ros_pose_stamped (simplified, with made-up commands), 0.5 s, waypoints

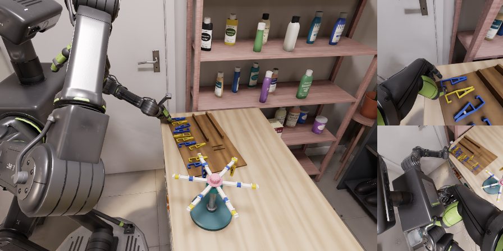R 174 -91 526, -82 1 -57, 42 68 -60, 49, tips 15 15 124, 21 79 125, 4 79 125, -12 80 122, -27 82 110. L 375 453 24, 54 17 -82, 30 -95 0, 14, tips 15 -27 124, 15 -67 126, 6 -44 74, -10 -40 66, -21 -39 59. Base. Camera 437 -623 759, 3 81 -59, 100 -2 2
right_pose: {position: {x: 0.1736, y: -0.0912, z: 0.5263}, orientation: {x: -0.357, y: -0.809, z: 0.183, w: 0.429}}
right_gripper: {position: 0.0493}
right_thumb: {thumb_x: 0.0146, thumb_y: 0.0150, thumb_z: 0.1241}
right_index: {index_x: 0.0210, index_y: 0.0794, index_z: 0.1252}
right_middle: {middle_x: 0.0041, middle_y: 0.0791, middle_z: 0.1247}
right_ring: {ring_x: -0.0124, ring_y: 0.0796, ring_z: 0.1217}
right_little: {little_x: -0.0275, little_y: 0.0819, little_z: 0.1095}
left_pose: {position: {x: 0.3746, y: 0.4531, z: 0.0239}, orientation: {x: -0.944, y: -0.144, z: -0.294, w: 0.047}}
left_gripper: {position: 0.0139}
left_thumb: {thumb_x: 0.0151, thumb_y: -0.0266, thumb_z: 0.1242}
left_index: {index_x: 0.0150, index_y: -0.0674, index_z: 0.1256}
left_middle: {middle_x: 0.0062, middle_y: -0.0436, middle_z: 0.0742}
left_ring: {ring_x: -0.0098, ring_y: -0.0403, ring_z: 0.0659}
left_little: {little_x: -0.0214, little_y: -0.0393, little_z: 0.0594}
base: {forward: 0.0000, left: 0.0000, turn_left: 0.000}

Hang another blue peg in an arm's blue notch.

right_pose: {position: {x: 0.1733, y: -0.0913, z: 0.5264}, orientation: {x: -0.357, y: -0.810, z: 0.183, w: 0.428}}
right_gripper: {position: 0.0496}
right_thumb: {thumb_x: 0.0146, thumb_y: 0.0147, thumb_z: 0.1241}
right_index: {index_x: 0.0210, index_y: 0.0796, index_z: 0.1250}
right_middle: {middle_x: 0.0040, middle_y: 0.0792, middle_z: 0.1248}
right_ring: {ring_x: -0.0125, ring_y: 0.0794, ring_z: 0.1217}
right_little: {little_x: -0.0273, little_y: 0.0818, little_z: 0.1097}
left_pose: {position: {x: 0.3738, y: 0.4549, z: 0.0207}, orientation: {x: -0.944, y: -0.144, z: -0.294, w: 0.047}}
left_gripper: {position: 0.0098}
left_thumb: {thumb_x: 0.0149, thumb_y: -0.0310, thumb_z: 0.1241}
left_index: {index_x: 0.0150, index_y: -0.0614, index_z: 0.1256}
left_middle: {middle_x: 0.0058, middle_y: -0.0432, middle_z: 0.0737}
left_ring: {ring_x: -0.0099, ring_y: -0.0403, ring_z: 0.0660}
left_little: {little_x: -0.0212, little_y: -0.0393, little_z: 0.0594}
